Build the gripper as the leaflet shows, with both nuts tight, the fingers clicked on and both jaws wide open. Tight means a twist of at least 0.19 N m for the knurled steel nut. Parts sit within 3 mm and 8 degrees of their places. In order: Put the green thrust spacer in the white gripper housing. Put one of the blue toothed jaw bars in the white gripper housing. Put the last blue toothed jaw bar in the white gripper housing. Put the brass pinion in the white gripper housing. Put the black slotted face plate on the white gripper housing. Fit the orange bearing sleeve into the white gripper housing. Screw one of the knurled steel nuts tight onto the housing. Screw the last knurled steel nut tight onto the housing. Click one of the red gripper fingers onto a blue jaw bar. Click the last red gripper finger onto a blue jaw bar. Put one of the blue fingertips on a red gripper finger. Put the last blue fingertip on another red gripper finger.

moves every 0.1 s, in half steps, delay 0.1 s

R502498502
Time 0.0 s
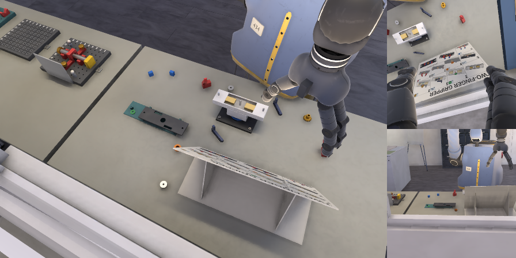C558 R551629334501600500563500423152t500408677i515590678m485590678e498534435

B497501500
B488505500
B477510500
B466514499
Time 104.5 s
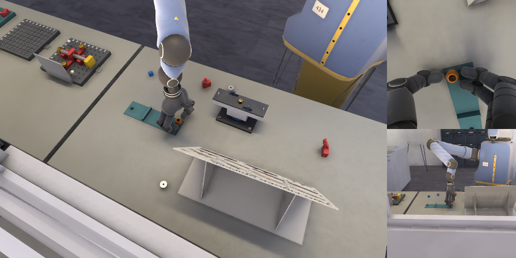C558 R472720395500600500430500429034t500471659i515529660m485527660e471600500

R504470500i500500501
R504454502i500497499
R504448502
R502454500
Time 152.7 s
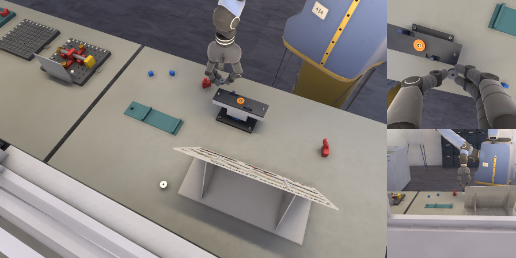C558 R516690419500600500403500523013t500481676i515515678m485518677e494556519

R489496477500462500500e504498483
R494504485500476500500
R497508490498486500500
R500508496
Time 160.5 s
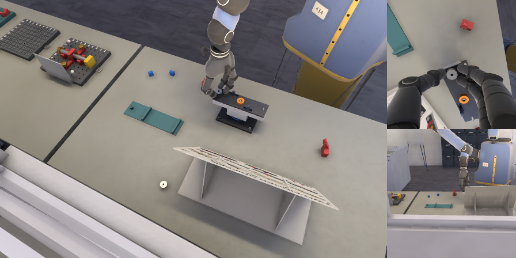C558 R512694411500600500575500566025t500476677i515523678m485523678e492560510

R504496500500406500500e514484496
R504496500502406500500
R506498499502406500500e517482492
R506498499500406500500
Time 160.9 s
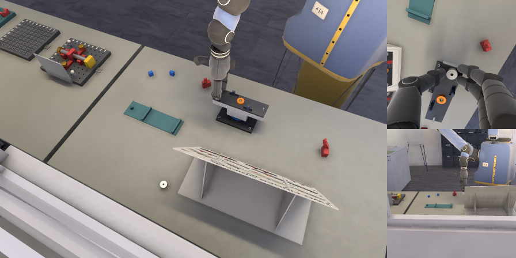C558 R513694411500600501504499600025t500476677i515523678m485523678e497554508

R504496500500406500500e516482498
R504496502500406500500
R504498502500406502500e518482496
R504498502500406500500
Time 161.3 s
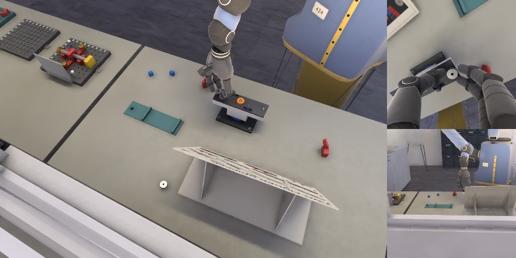C558 R513694411500600500436500577025t500476677i515523678m485523678e502550507

R504498502500406500500e517484494
R504498502500406500500
R504496502500406500500e521482491
R502498502500406500500
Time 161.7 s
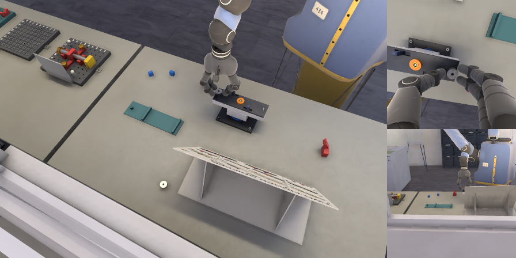C558 R513694411500600500403500524025t500476677i515523678m485523678e505546506

R502498502500412502500t500505500i500495500m500495500e500502500
R504498502500424502500e465532512
R502498502502448500500t500505500i500495500m500495500e453540514
R500498502502478500500t500505500i500499500m500501500
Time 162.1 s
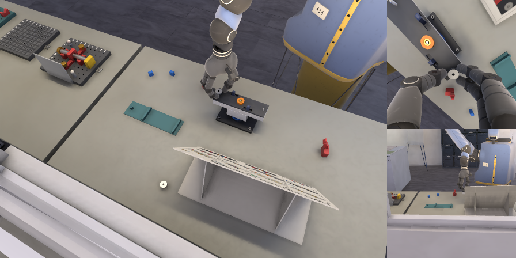C558 R513694412500600500411500455018t500480677i515520679m485520678e503549507

R504498500500494500500t500501500i500498500m500499500
Rt500505498i500495498m500497499
Rt500509496i500491497m500492498
R502498500500516500500m500493498
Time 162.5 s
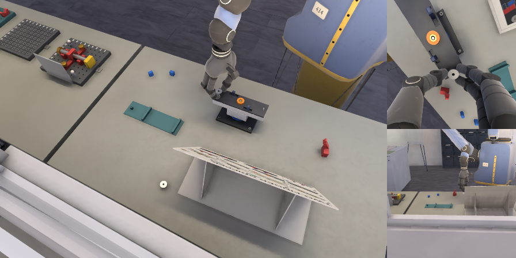C558 R513694412500600500413500450016t500481677i515520679m485519678e502549508

R504498498500542500500m500493498
R504498498500566500500e470532506
R504498498500584500500t500508497
R502498498500592500500t500510496i500491497m500492497
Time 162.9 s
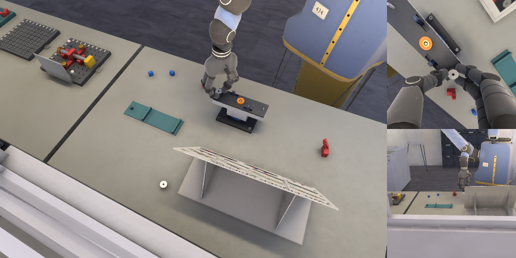C558 R513695412500600500401500485014t500482676i515518678m485518678e497554509

R502498498500594500500t500511496m500491497
R502498498500596500500i500491497e480522502
R502498500500596500500m500492497
R502496500500594500500t500512495
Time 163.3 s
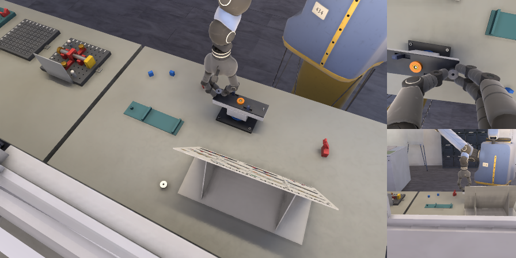C558 R513695411500600500412500547013t500482677i515518678m485517678e494558509

R500498500500594500500e482522504
R500498500500596502500
R500496500500594502500
R500498500498594500500e482522504
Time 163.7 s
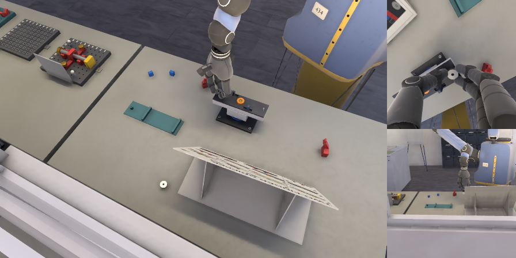C558 R513695411500600500474500596013t500481677i515517678m485517678e490563510

R500498502498594500500
R500496502500594500500
R500498502500596500500e484522502
R500498502500596500500
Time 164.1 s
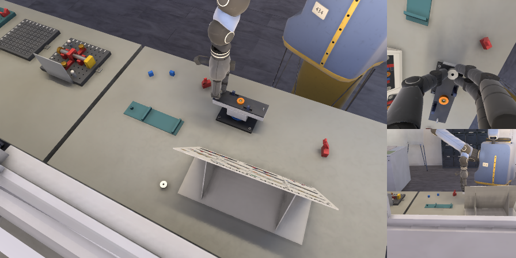C558 R512695411500600500544500590013t500481676i515517678m485517677e486567511

R500496504500594500500e486520504
R500498504500594500500
R502498504500594500500e486520504
R502496504500594500500
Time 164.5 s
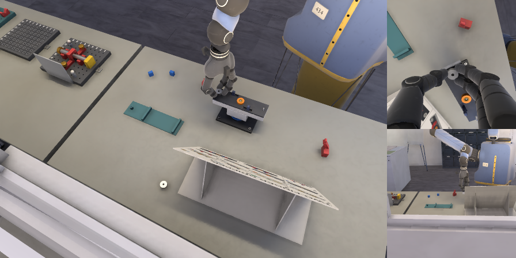C558 R512695411500600500593500538013t500482676i515517678m485517678e484571511

R502496504500594500500e486520504
R502498504500594500500
R504498503500594500500e488518503
R504498503500594500500
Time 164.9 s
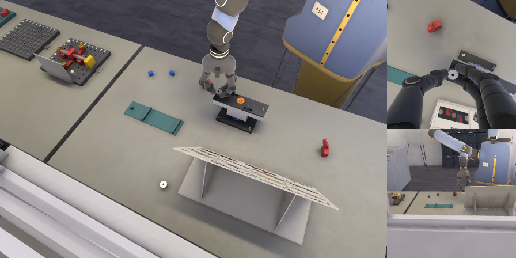C558 R512695412500600500594500467013t500482676i515517678m485518678e481575512

R504496503500594500500e490518503
R504496503500594500500
R506498503500594500500e490518501
R506498501500596500500
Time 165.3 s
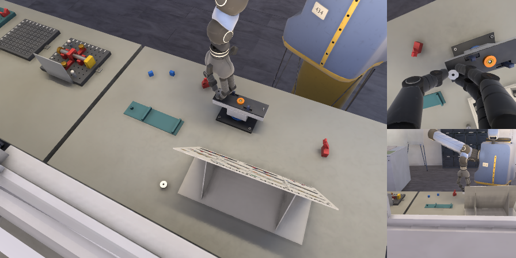C558 R512695412500600500549500413013t500483676i515517678m485518678e479579513

R506496501500596500500e490518501
R506496499500594500500
R506498499500594502500t500510496i500492497e490516499
R504498500498586500500t500505499i500496499m500496499e504492502
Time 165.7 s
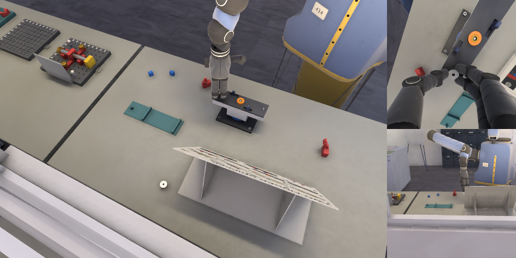C558 R513695412500600500487500401013t500483676i515518678m485518678e478581512

R504498500498574500500t500499500i500501500m500501500e512476503
R504496500500550500500t500498500i500502500m500502500
R502498500500522500500t500497500i500502500m500503500
Rt500496500i500503500m500503500
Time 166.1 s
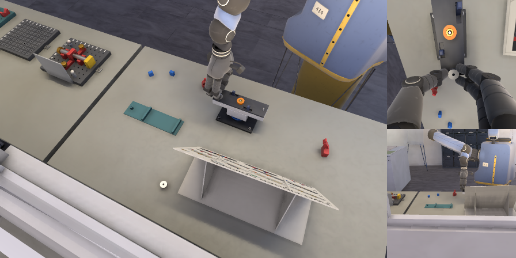C558 R513695412500600500438500422016t500481676i515520679m485520678e479578512

Ri500503500m500503500
Rm500501500
R504498500500482500500i500502500
R502496498500454500500e504494500
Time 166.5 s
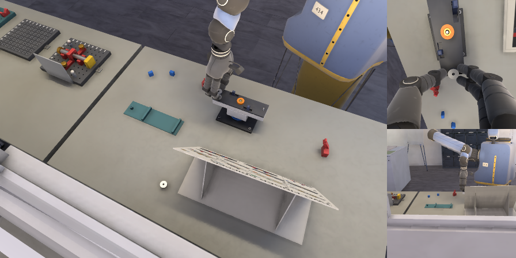C558 R513695412500600500437500422023t500478676i515523678m485523678e479579512

R500496498502432502500
R502496500502416502500t500499500e508488499
R502498500500408500500
R500496500500406500500t500499500i500499500e507488505
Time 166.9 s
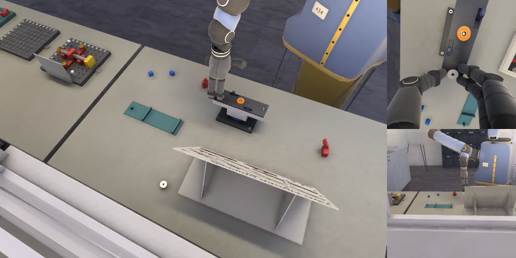C558 R513695412500600500479500402024t500477676i515524678m485523678e481576512

R500496500500406500500t500499500
R502498500502406502500e508484499
R502498500502404502500
R502496498500404500500e510484499
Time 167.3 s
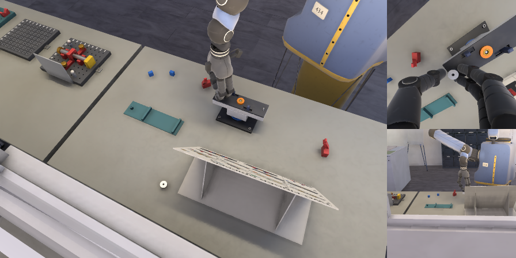C558 R512695412500600500557500418024t500476676i515523678m485523678e483572512

R502498498500406500500
R502498498500406500500e510486497
R502498498500406502500
R504496498500406502500
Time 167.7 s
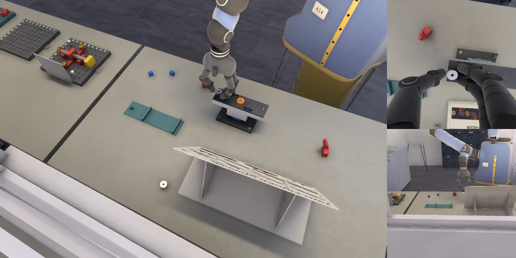C558 R512695412500600500595500468025t500476676i515523678m485523678e485569512

R504498498502406500500e512486497
R502498498502406500500
R504496498500406500500e514482496
R504498500500406502500
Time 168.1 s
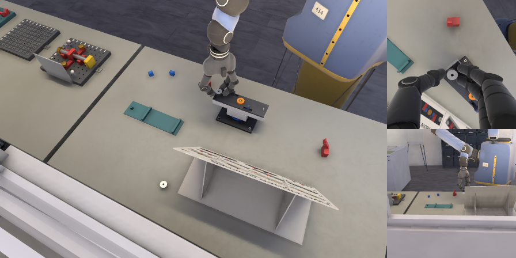C558 R512695411500600500592499538024t500476676i515523678m485523678e488565510

R504498500500406502500
R504496498500406500500e512486499
R504496500500406500500
R506498499500406500500e516482496
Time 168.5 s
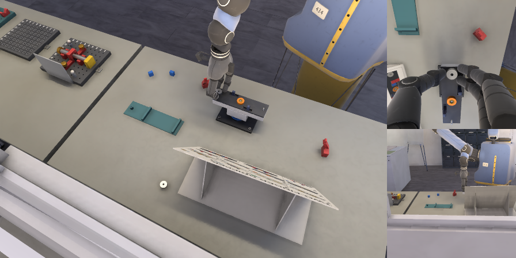C558 R512695411500600500536500593024t500476676i515523678m485523678e492560510

R506498499500406500500
R506496499500406500500
R504498502500406500500e516484496
R504498502500406502500
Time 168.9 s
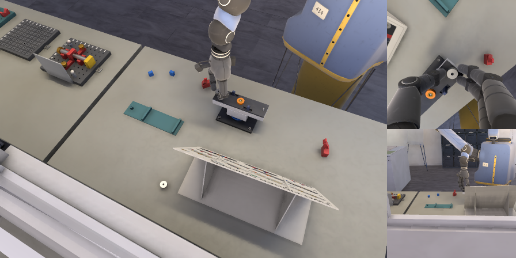C558 R513695411500600500465500593024t500476676i515523678m485523678e496555508

R504496502500406502500
R504498502502406500500m500501500e515484494
R504498502502406500500
R504496500500406500500e518482496
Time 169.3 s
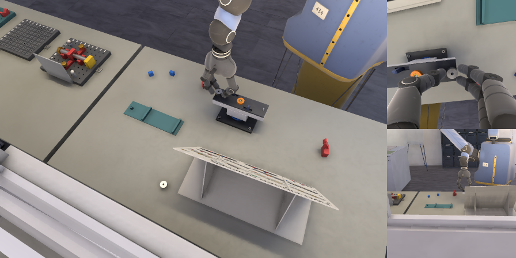C558 R513695411500600500416500554024t500476676i515523678m485523678e499552507

R504498502500406500500
R502498504500406500500t500501500i500497500m500498500
R502498502500414500500t500505500i500494500m500495500e494506503
R502498502500426500500m500495500e484514504
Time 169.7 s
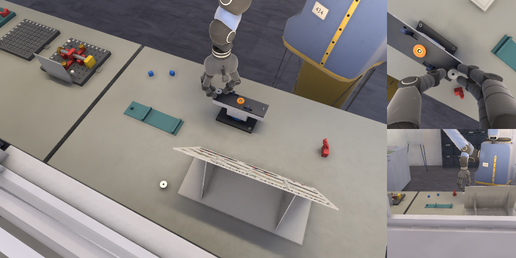C558 R513695412500600500401500485024t500476676i515522678m485523678e504548507

R502500502500454500500t500505500i500499500m500495500
R504498500500482502500t500505500m500495500
Rt500499500m500495500
Rt500503499i500495499m500497499
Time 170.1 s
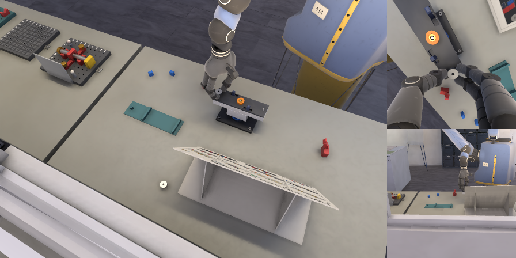C558 R513695412500600500413500450016t500481677i515520679m485518679e502549507

Rt500507497i500492497m500494497
R504498500500520500500t500511495i500489496m500492496
R504498500500548500500t500509496i500492497m500493497e475526507
R504498498500572500500t500507498i500493498m500494498
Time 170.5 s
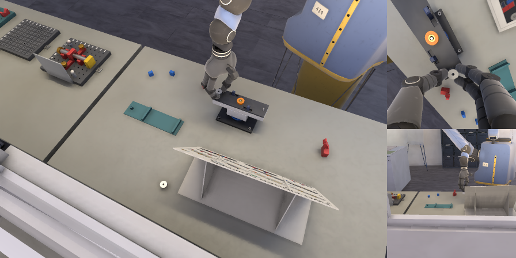C558 R513695412500600500408500460013t500482676i515518678m485517678e500551508

R504498498500586500500t500508497m500493497
R504498498500592500500t500510496i500492497m500492497
R502498498498594500500t500511496i500491497m500491497
R502498498498594500500
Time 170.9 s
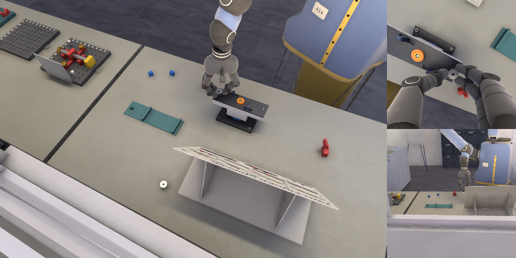C558 R513695411500600500403500525013t500482676i515518678m485517678e495557509

R502498500500594500500e480522502
R502498498500594500500
R500498500500596500500e482522502
R500498500500596500500
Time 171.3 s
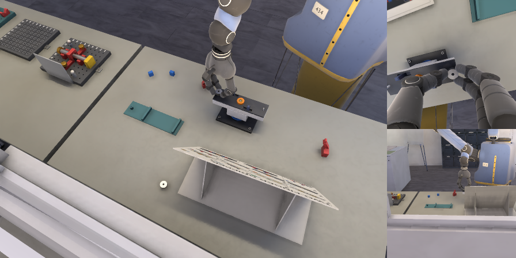C558 R513695411500600500436500577013t500482676i515518678m485516678e492560509

R500498500500594500500e484522502
R500498500498594500500
R500498502500594502500
R500498502500594500500e486520500
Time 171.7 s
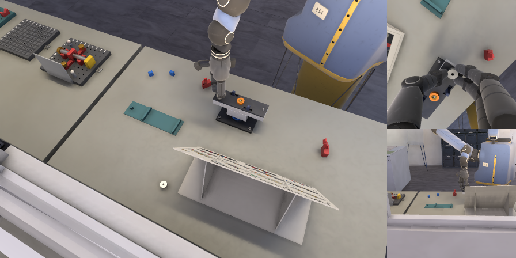C558 R513695411500600499513501599013t500481677i515517678m485516678e488566510

R500498502500594500500
R500498502500594500500
R500498504500596500500e486520502
R500498504500594500500
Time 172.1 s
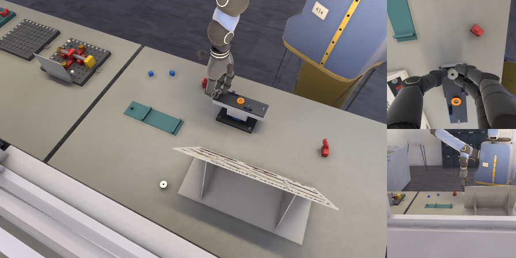C558 R512695411500600500575500566013t500481676i515517678m485516678e485570511

R502498504500594500500i500494498e488518503
R502498504500594500500
R502498504500596500500
R502498504500596500500e488520501
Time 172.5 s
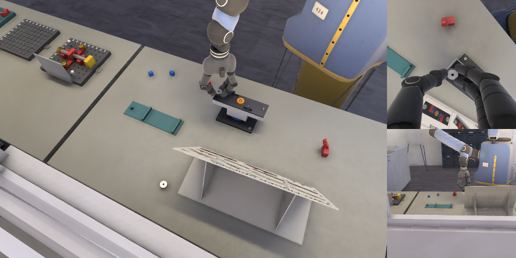C558 R512695411500600500600500499013t500481676i515516678m485517678e482574512

R504498503500594500500
R504498503500594500500e488518501
R504498503500594500500
R504498503500594500500e490516503
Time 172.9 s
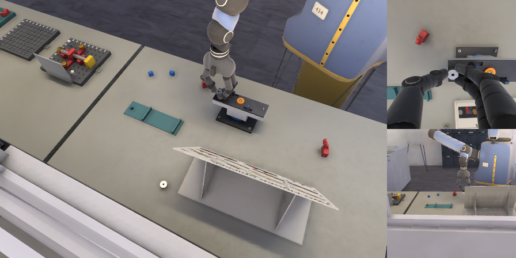C558 R512695412500600500574500433013t500482676i515517678m485517678e480577512

R504498503500594500500
R506498501500594500500
R506498501500596500500e490518501
R504498502500596500500
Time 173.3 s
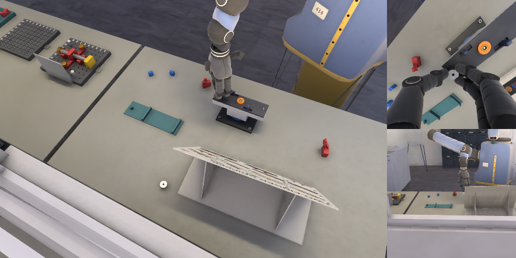C558 R512695412500600500511500401013t500482676i515517678m485518678e478580513

R506498499500594500500t500509497e492512501
R506498499500584500500t500504499i500497499m500496499e508484499
R504498500500570502500t500499500i500501500m500501500e512478499
R504498500500544502500t500498500i500502500m500502500
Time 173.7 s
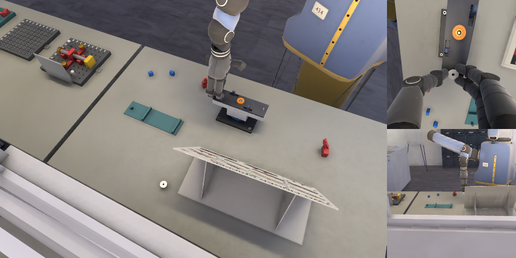C558 R513695412500600500447500415014t500482677i515518678m485518679e479579512

R502498500500516500500t500497500i500503500m500503500
Rt500496500i500504500m500504500
Rt500496500
Rt500496500i500503500
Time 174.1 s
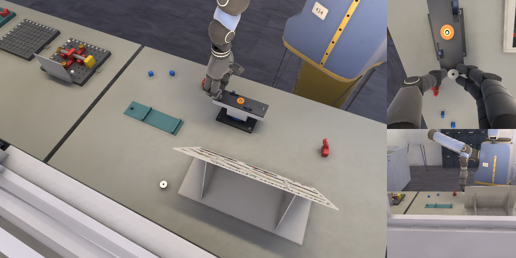C558 R513695412500600500436500423021t500479676i515522678m485522679e479579512

hold
Rt500499500
Rt500501500
R502498500500478500500e500496502
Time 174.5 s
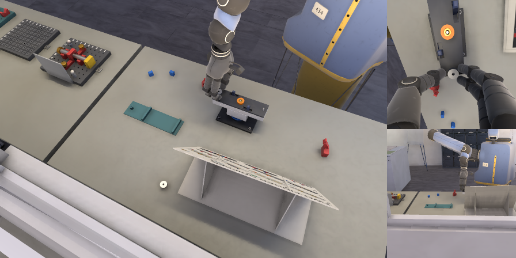C558 R513695412500600500436500423026t500476677i515523678m485524679e479579512

R502498500500450500500
R502498500500428500500e506490501
R502496498500412500500i500499500
R504496498500406502500i500499500e508488499
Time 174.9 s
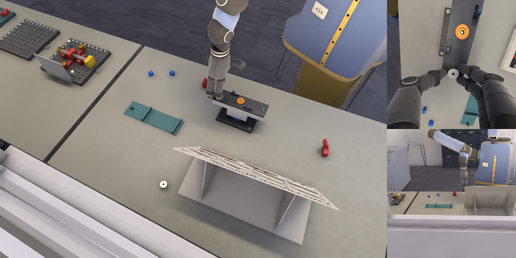C558 R513695412500600500474500404025t500477677i515524678m485523678e480577512

R502498500500406502500t500499500
R500498500502406500500e508486501
R500498500502406500500
R502498498500406500500e508488499
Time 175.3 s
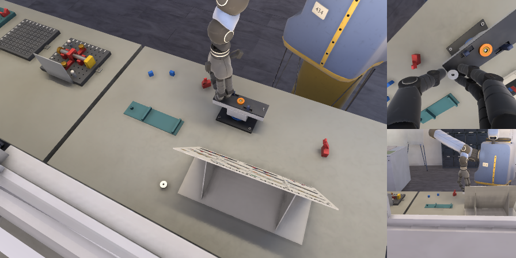C558 R512695412500600500552500415025t500476677i515523678m485523679e483572512

R502498498500406502500
R502498500500406502500e510486497
R502498498502404500500m500500499
R502498498502406500500e510486497
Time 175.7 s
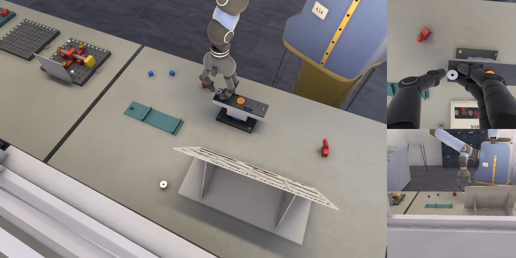C558 R512695412500600500596500471025t500476677i515523678m485523678e485569511

R504498498500406500500
R504498500500406502500e512484499
R504498500500406502500m500500501
R504496498500406500500e512484497
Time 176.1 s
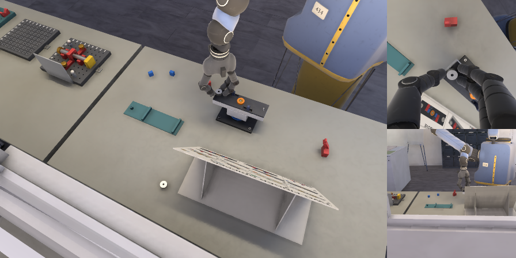C558 R512695412500600500594500533025t500476677i515523678m485523678e488566511

R504498498500406500500
R504498498500406502500e514484496
R504498500500406502500
R504498500500406500500m500501500e514482496
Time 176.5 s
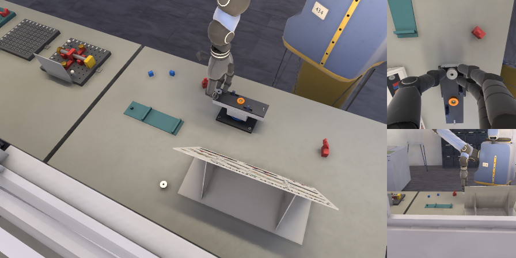C558 R512695411500600500541500591025t500476677i515523678m485522678e492561510

R504498500500406500500
R504498500500406500500
R504498502500406502500e518484496
R504498502500406502500
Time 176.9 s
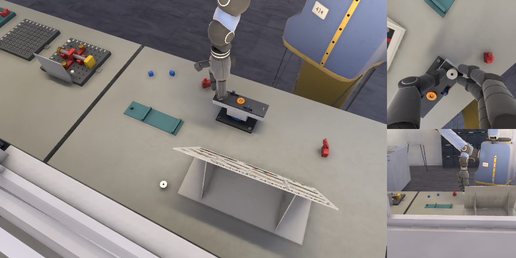C558 R513695411500600500479500598025t500476677i515523678m485522678e494557509

R506498501502404500500e517482494
R506498499502404500500
R504498500500406500500
R504498502500406500500e516482498
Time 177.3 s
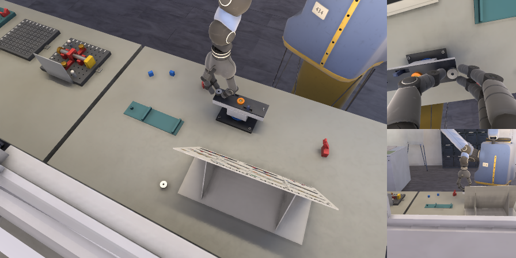C558 R513695411500600500414500551025t500476676i515523678m485523678e499552507

R502498504500406502500
R504498502500406502500
R502498502500408500500t500503500i500496500m500497500
R502498502502418500500t500504500i500495500m500495500e492508503
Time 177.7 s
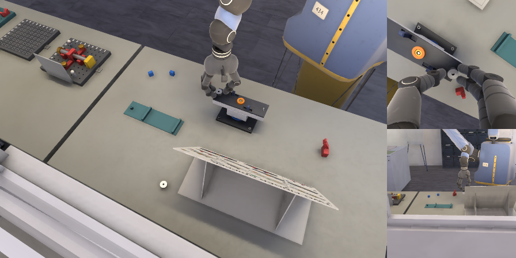C558 R513695412500600500402500482024t500477676i515523678m485522678e504548507

R502498502502432500500t500504500i500495500m500495500
R502500502500458500500t500504500i500499500m500495500
Rt500499500m500495500
Rt500501500i500498500m500499500
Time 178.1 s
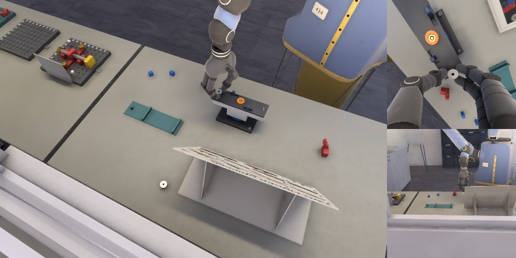C558 R513695412500600500413500450016t500480676i515520678m485518678e503548507

Rt500504498i500494498m500496498
R504500500500504500500t500509497i500491497m500493497
R504500500500526500500t500511496i500490496m500491496
R504498500500552500500i500491497e470528504
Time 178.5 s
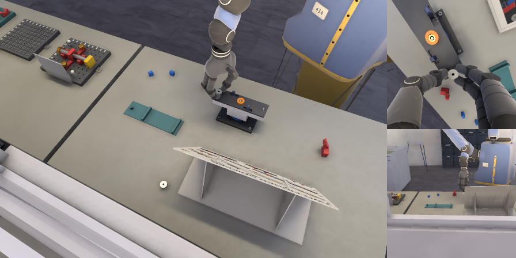C558 R513695412500600500411500453014t500482676i515518678m485517678e503549507

R504498498500574500500
R504498498500588500500
R504498498500596500500
R502498498500596500500
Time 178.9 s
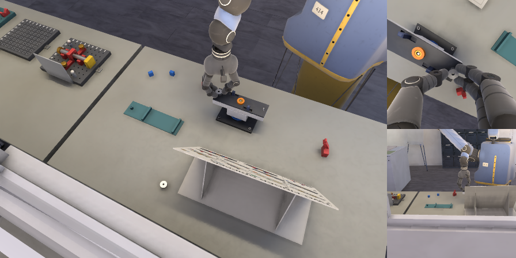C558 R513695411500600500402500520013t500482676i515518678m485517677e496555509

R502498498500594500500e480524502
R502498498500594502500
R500498498500594502500
R500498500498594500500e482522504
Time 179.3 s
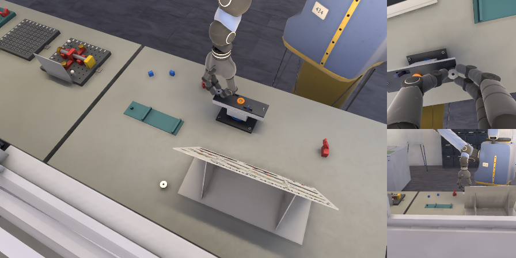C558 R513695411500600500439500579013t500482676i515518678m485516677e492560509

R500498500498596500500
R500498500500596500500
R500498500500594500500e486520502
R500498502500594500500
